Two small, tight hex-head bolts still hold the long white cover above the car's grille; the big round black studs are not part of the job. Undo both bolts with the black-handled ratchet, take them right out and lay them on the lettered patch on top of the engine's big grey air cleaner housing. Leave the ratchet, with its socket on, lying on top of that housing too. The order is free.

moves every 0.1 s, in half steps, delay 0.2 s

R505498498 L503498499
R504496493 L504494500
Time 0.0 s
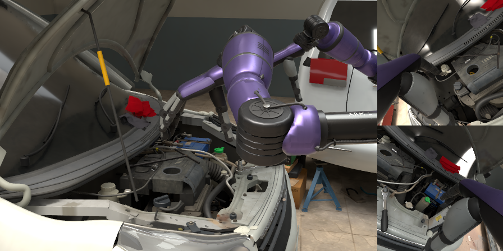C515 R597611777500600500403500524168t526481716i537682718m507683719r478684713l451681680e731593813 L512611630500600500597500478168t526519716i537318718m507317719r478316713l451319680e551570504

R506486497e498450508 L503486499e499516513
R507478499e497450505 L503476499e502520517
R505468498e502434505 L504466500e504510518
R506460497e503420506 L503460499e507496517
R506452497e503414506 L503454499e507488517
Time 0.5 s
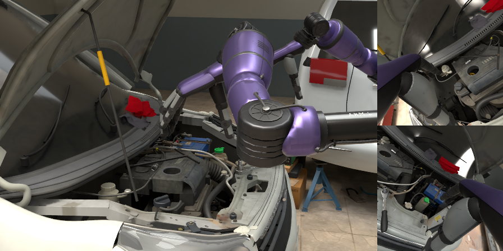C515 R597606776500600500403500524168t526481716i537682718m507683719r478684713l451681680e731588813 L512606630500600500597500477168t526519716i537318718m507317719r478316713l451319680e551571506

R505446498e502408508 L503448499e506484519
R506446501e502406508 L504444500e506482519
R507448499e502414505 L504448500499500502500e505478516
R507454499e502426505 L502454501e506478515
R507456499e502426505 L502454501e506478515
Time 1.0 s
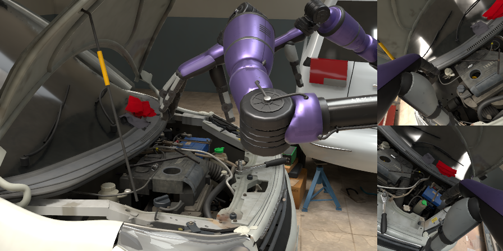C515 R597592776501600500403501524168t526481716i537682718m507683719r478684713l451681680e731572813 L512592630500600500597500477168t526519716i537318718m507317719r478316713l451319680e553564509

R507458499e500426504 L503454499e505476512
R507456499e500426504 L503454499e505474512
R508456498e498428504 L504456500e505476512
R507456499e498430504 L504456500e505476512
R509458500e496434503 L504456500e505476512
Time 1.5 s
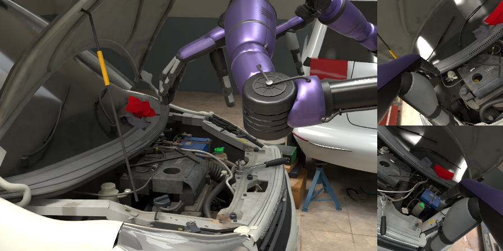C515 R596580776501600500403501524168t526481716i537682718m507683719r478684713l451681680e732558813 L512580630500600500597500477168t526519716i537318718m507317719r478316713l451319680e554556511

R509458500e495438504 L503456499e505474512
R510460499e494438503 L503458499e505476512
R509458500e494434503 L503456499e504476514
R509458500e494438503 L503456499e504476514
R509458500e491440504 L503458499e504476514
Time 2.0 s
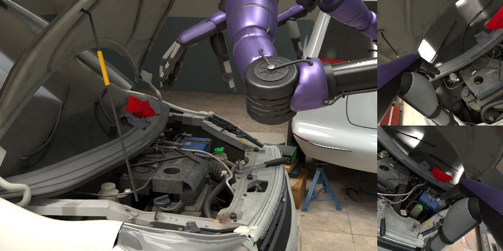C515 R596568776501600500403501524168t526481716i537682718m507683719r478684713l451681680e733546813 L512568630500600500597500477168t526519716i537318718m507317719r478316713l451319680e555548513

R509460500e491444504 L504460500e504478514
R509464500e492446502 L504460502e506480515
R511464501e490450501 L503458499e505480516
R511464501e489450503 L503460499e505482516
R512468500e489452503 L504466500e507488517
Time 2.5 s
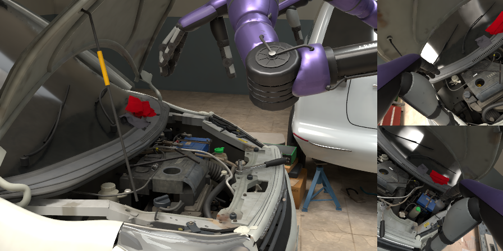C515 R596557776501600500403501524168t526481716i537682718m507683719r478684713l451681680e733534813 L512557630500600500597500477168t526519716i537318718m507317719r478316713l451319680e557540515

R512476500e490460501 L503474499e507490515
R511484501e490470501 L503482499500500500500e507500515
Le507512517
hold
R507500499
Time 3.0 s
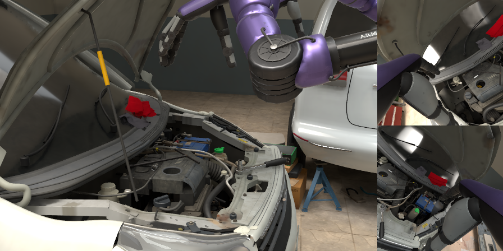C515 R597551776500600500403500524168t526481716i537682718m507683719r478684713l451681680e734529813 L512551630500600500597500477168t526519716i537318718m507317719r478316713l451319680e558539518

hold
hold
R506502497t500504501i500496501m500496500r500496500l500497502e479488505 L514512519502504501500t500496501i500504501m500504500r500504500l500503502e498490492
R501508494498500499500t500511501i500488501m500488500r500488500l500491505e472490505 L525532541503510504500t500489501i500512501m500512500r500512500l500509505e499496490
R498512492496502498500t500511501i500486501m500488500r500488500 L535548556505514507500t500489501i500514501m500512500r500512500e506524506
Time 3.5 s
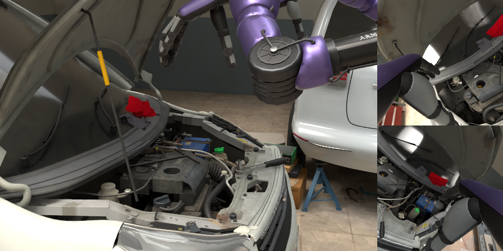C515 R596551775500600500403500524168t526482716i537681719m507682719r478683713l451680680e733528813 L513553632500600501597500476168t526518716i537319719m507318719r478317713l451320680e558538517

R493510492t500513500i500489500m500488500r500488500l500493504e463494505 L541556566508518507500t500487500i500511500m500512500r500512500l501508504e514546512
R490510485497502501500t500512500i500489500m500488500r500488500l501491504e453508502 L546564573508520507500t500488500i500511500m500512500r500512500l501509504e516554516
R486508481496502503500t500512500i500490500m500488500r500488500l501490504e437540498 L549568577510520508500t500488500i500511500m500512500r500512500l500510504e518556517
R483510477495500502500t500513500i500490500m500488500r500488500l500489504e424568493 L549570577510520508500t500487500i500510500m500512500r500512500l500510504
R482512479t500512500i500490500m500488500r500488500l500488503 L546570578511522506500t500488500i500511500m500512500r500512500l500507503
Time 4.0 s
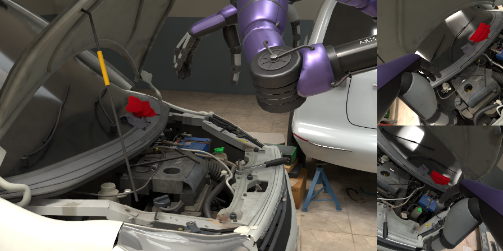C515 R592554771504600498403504525131t527503718i537659720m507661719r478661713l452663688e728523814 L523569650493600506592508461131t527497718i537341720m507339719r478338713l452336688e561547520

R483512481497500501500t500511500i500490500m500488500r500488500l499488501 L546568578512522507500t500489500i500511500m500512500r500512500l500513502
R485512478496502500500t500511500i500489500m500488500r500488500l499494499 L550568575512520507500t500489500i500511500m500512500r500512500
R483514477496502500500t500510500i500489500m500488500r500488500 L553570579512520507500t500490500i500511500m500512500r500512500l500510500
R482514479t500510500i500489500m500488500r500488500l499494499 L552576583510522508500t500490500i500511500m500512500r500512500l500510499e527550522
R482518479497500501500t500509500i500488500m500488500r500488500l500490500 L553580582508522507500t500491500i500512500m500512500r500512500l500511500e525544525
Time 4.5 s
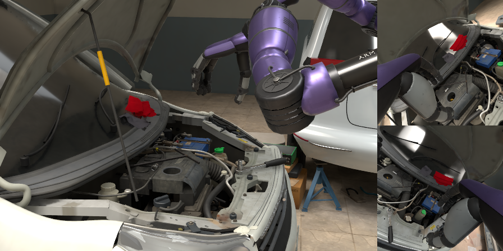C515 R586558765505600494404507526094t527522718i537642720m507642719r478642713l452645692e715534812 L535588672489598514581517444094t527478718i536358720m507358719r478358713l452353691e567561527

R480516478496502500500t500509500i500488500m500488500r500488500l500490500 L554578580507520504500t500491500i500512500m500512500r500512500l500511500e527544531
R481518476496502498500t500509500i500488500m500490500r500495500l500490500 L554578575505520503500t500491500i500511500m500510500r500510500l500511500e527542533
R478516477t500509500i500494500m500495500r500495500l500497500 L551574574505518503500t500491500m500505500r500505500l500504500e526536535
R481518476500502500500t500501500r500497500l500495500 L552574572503518504500t500499500m500501500r500502500l500504500e527532538
R481518476497502501500t500511498i500492498m500495499 L555574571503518504500t500490498i500508498m500504499r500501500e527530542
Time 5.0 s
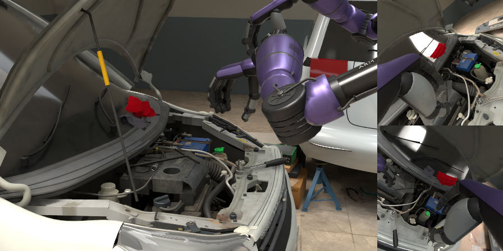C515 R579564758507599492404509527062t527536718i536624720m507624719r478627713l452631691e704542810 L548611694489598516568519430062t527464718i536376720m507376719r478375713l452370691e573570538

R481516476499502502500t500504500i500498500m500499500 L556576572502518501500t499500500i500501500m500501500l500503500e527526547
R483520477t500509499i500495499m500498499r500499500 L558582568497518496500t500490498i500504499m500503499e528520554
R482518479501502503500t500498501i500503501m500502501 L554578564495516493500t500501501i500496501m500499501e524506561
R484518480501504503500 L554574559493514492500e504472564
R486518479502502505500 L553572554493512492500e492446569
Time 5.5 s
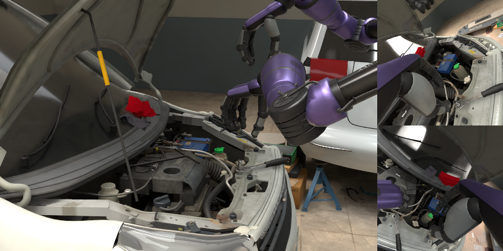C515 R573569752508599492405510530050t527544717i536620719m507622719r478624713l452628691e695548806 L563633713494599511555512418051t527456716i536380719m507378719r478376713l452372691e579573554

R486522479503502504500 L547572551493510492500e508464568
R486522479504504505500 L538568539495508493500e527500556
R487524477505504507500 L529566527498506495500e532520538
R488524480505504507500 L516556513e527530517
R490522481506502506500 L509546505e529542502
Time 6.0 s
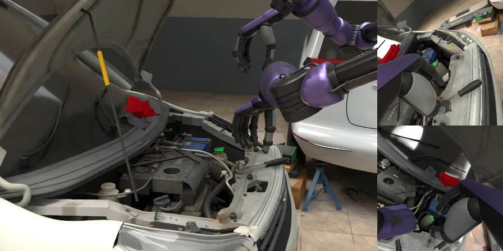C515 R568576747503600496406505534055t527541718i536622720m507623720r478624713l452628691e690553803 L575654725504600500547498412056t526460718i536377720m507377720r478376713l452372691e583566572

R493516485506502506500 L506536501e524538497
R495512488504502505500 L505528498e518524501
L503514499e510512503
Le506504506
R503498499
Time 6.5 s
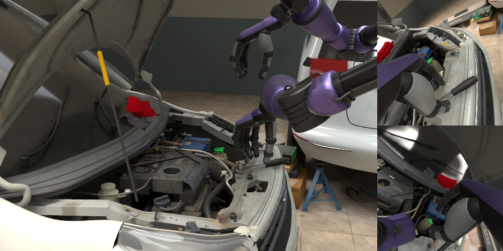C515 R565581744500600501407499536055t527541718i536622720m507623720r478624713l452628691e688557801 L576664726504600502547500412056t526460718i536377720m507377720r478376713l452373691e587572572

hold
hold
hold
L504496497
R505496498
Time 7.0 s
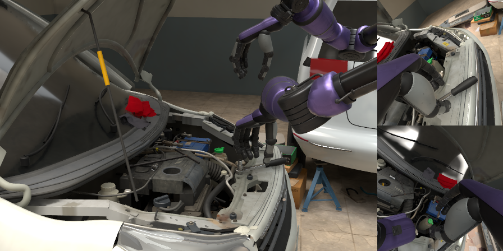C515 R565581744500600500407500536055t527541718i536622720m507623720r478624713l452628691e688557801 L576664726503600503547501412056t526460718i536377720m507377720r478376713l452373691e588573572

hold
L504498497
hold
hold
L503508499t500495500i500506500m500506500r500505500l500505500
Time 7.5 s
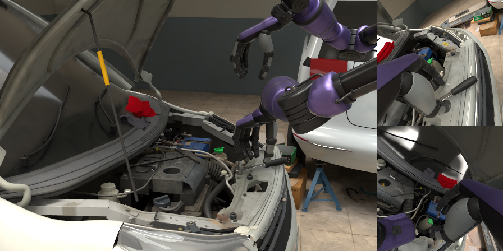C515 R566581744500600500407500536055t527541718i536622720m507623720r478624713l452628691e688556801 L576663725503600503547501412056t526460718i536377720m507377720r478376713l452373691e587573571

L503516499
L505524498499502502500t500495500i500506500m500506500r500505500l500505500
L505524498t500496500i500506500m500506500r500505500l500505500
L505522498500500500500t500496500i500506500m500506500r500505500l500505500
L504520497t500496500i500506500m500506500r500505500l500505500
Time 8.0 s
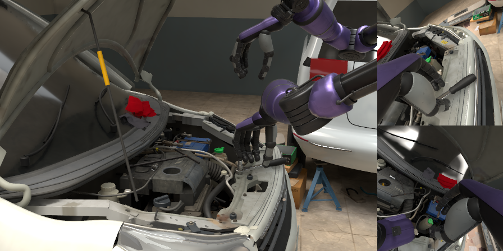C515 R566581744500600500407500536055t527541718i536622720m507623720r478624713l452628691e688556801 L576668725503600502546500411043t527454718i536385720m507384720r478383713l452379691e589574573

L504518497t500496500i500506500m500506500r500505500l500505500
L504514497t499496500i500506500m500506500r500505500l500506500
L502514496t500495500i500506500m500505500r500505500l500506500
Lt500494500i500506500m500505500r500505500l500506500
Lt501493500i500506500m500505500r500505500l500506500
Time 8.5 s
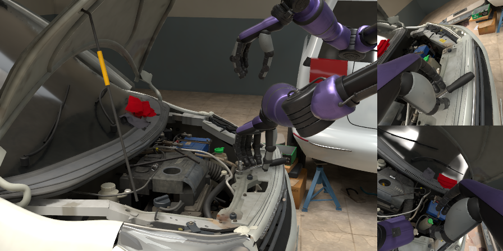C515 R566580744500600500407499536055t527541718i536622720m507623720r478624713l452628691e688556801 L577671726504600502546500411029t526450718i536395720m507394719r478391713l452388691e591575573

Lt501492500i500507500m500505500r500505500l500506500
Lt501491499i500504499m500505500r500505500l500506500
Lt501489499i500501499m500501500r500505500l500506500
Lt500490499r500505500l500506500
Lt500490499r500505500l500506500
